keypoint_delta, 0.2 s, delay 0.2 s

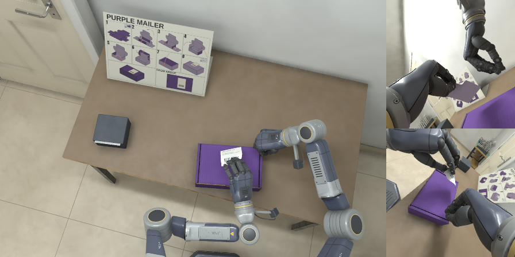R 239 1343 355, -1 100 -9, -99 0 16, 0, tips 14 39 124, 21 48 125, 4 49 125, -13 51 122, -28 53 110. L 135 1290 309, -28 45 85, -9 87 -49, 0, tips 15 -42 123, 21 -51 125, 5 -52 125, -12 -49 121, -27 -49 109. Base. Camera 2279, -1 95 32, 100 1 0

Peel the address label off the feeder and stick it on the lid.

R500501501505499499496499500t501503499i501501500m500500499l500500499 L498501501500504497501496502t503492498i499507497m499501499r500500500l500500500 B500500500
